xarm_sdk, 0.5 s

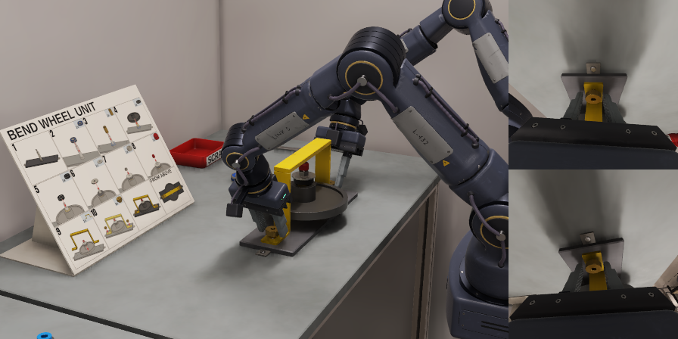R 518 -151 900, 5 46 -89, -99 11 0, 39. L 516 158 901, -5 -47 -88, 99 -11 0, 39. Base. Camera -115 1463 1527, 43 -84 -33, -89 -46 -1
right.set_servo_cartesian([517.6, -150.6, 900.3, 179.9, 27.7, -96.5])
right.set_gripper_position(298)
left.set_servo_cartesian([516.5, 158.0, 901.2, 179.8, 27.9, 83.8])
left.set_gripper_position(298)
base.move(0.0, 0.0, 0.0)

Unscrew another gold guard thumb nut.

right.set_servo_cartesian([514.6, -149.1, 899.9, 180.3, 27.7, -157.7])
left.set_servo_cartesian([519.2, 155.4, 900.3, 180.0, 28.1, 22.7])
